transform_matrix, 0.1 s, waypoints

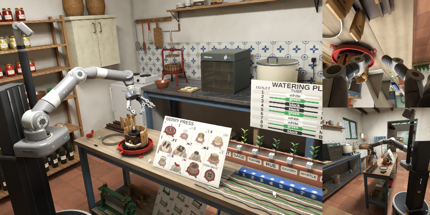R 499 528 175, 30 -34 -89, 79 62 2, 22, tips 0 -23 176, 30 124 157, 0 22 178, -30 125 156. Base. Camera 1148 -1281 799, -24 92 -30, 97 23 -8
matrix: -0.542 0.785 0.299 0.499 0.706 0.619 -0.343 0.528 -0.455 0.025 -0.890 0.175; gripper: 0.022; thumb: 0.000 -0.023 0.176; index: 0.030 0.124 0.157; middle: 0.000 0.022 0.178; ring: -0.030 0.125 0.156
base: 0.000 0.000 0.000

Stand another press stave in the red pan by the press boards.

matrix: -0.694 0.619 0.368 0.462 0.562 0.785 -0.261 0.573 -0.450 0.026 -0.893 0.173; thumb: 0.000 -0.023 0.175
